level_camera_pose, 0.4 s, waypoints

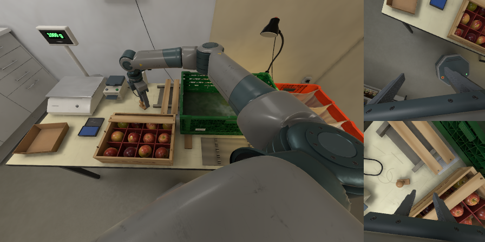R -224 539 521, 1 100 0, 61 0 -79, 55. L -539 334 -28, 0 100 0, 88 0 48, 128. Base. Head -29 55. Camera 682, 0 82 58, 100 0 0
R444635380501600500561500421055 L365583243500600500588500548128 B500500500 E500500

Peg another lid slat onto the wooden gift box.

R459638398501600500592499460055 E500499
